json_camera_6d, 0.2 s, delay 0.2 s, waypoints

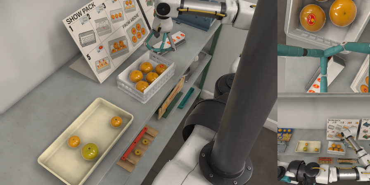R 98 -171 1101, 1 64 77, -64 -59 49, 0, tips 0 -5 166, 4 3 166, -5 3 166. Base. Camera 1628, 1 -65 -76
{"arm": {"position": [0.098, -0.171, 1.101], "rotation": [-0.767, 0.501, -0.401, -0.642, -0.587, 0.493], "gripper": 0.000, "thumb": [0.000, -0.005, 0.166], "index": [0.004, 0.003, 0.166], "middle": [-0.005, 0.003, 0.166]}, "base": [0.000, 0.000, 0.000]}

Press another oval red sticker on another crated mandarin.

{"arm": {"position": [0.073, -0.115, 1.045], "rotation": [-0.981, 0.182, -0.070, -0.180, -0.707, 0.683], "gripper": 0.000, "thumb": [0.000, 0.002, 0.162], "index": [-0.004, -0.002, 0.161], "middle": [0.003, -0.002, 0.161]}, "base": [0.000, 0.000, 0.000]}
